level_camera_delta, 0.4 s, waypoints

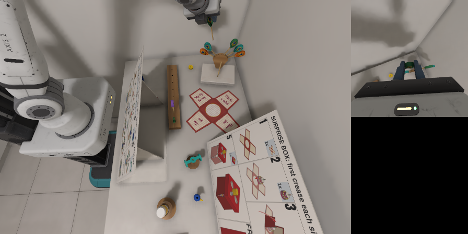R 101 380 589, 40 75 52, 91 -27 -31, 24. Camera 636, -7 90 44, 100 7 0

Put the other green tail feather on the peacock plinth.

R523553489502481492495
